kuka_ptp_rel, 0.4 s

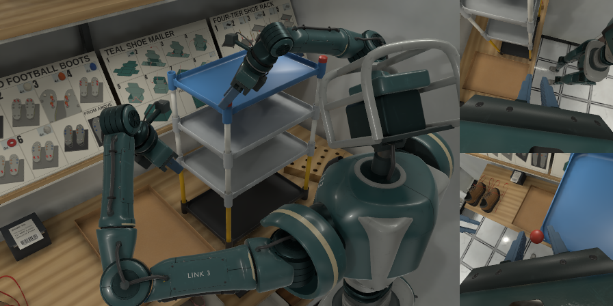R joints 128 17 -85 90 103 -79 44, 451 48 587, 47 33 -82, 57 -82 0, 44. L joints 89 64 -49 100 123 -104 -40, 396 258 515, 4 -55 -83, -100 0 -4, 18. Torso joints 507. Base. Camera -271 666 1127, 60 -52 -60, -66 -75 -1

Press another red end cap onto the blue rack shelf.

R: PTP_REL {A1 4.84, A2 7.36, A3 0.81, A4 1.98, A5 3.06, A6 -5.50, A7 0.31}
R: GRIP(40.0)
L: PTP_REL {A1 0.08, A2 -0.16, A3 -0.04, A4 -0.14, A5 -0.06, A6 -0.06, A7 0.04}
